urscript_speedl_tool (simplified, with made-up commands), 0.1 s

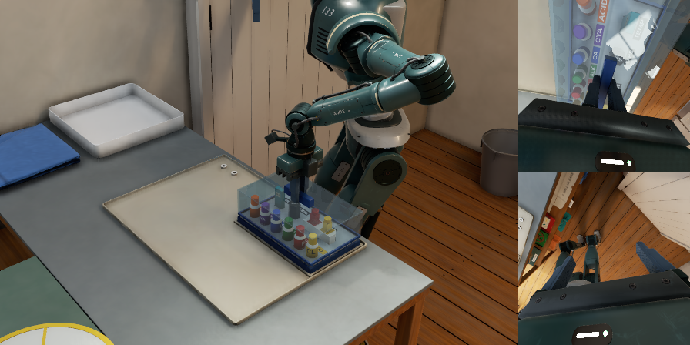R -7 635 2004, 0 100 0, -3 0 100, 110. L 101 863 1287, 1 100 0, 77 0 64, 15. Base. Camera 985, 0 53 85, 100 0 0

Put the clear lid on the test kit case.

right: speedl(in_tool([0.000, 0.000, 0.000, 0.00, 0.00, 0.00]), a=5)
right: rq_move(0)
left: speedl(in_tool([-0.002, 0.001, 0.021, 0.00, 0.00, 0.00]), a=5)
left: rq_move(254)
set_base([0.000, 0.000, 0.00])
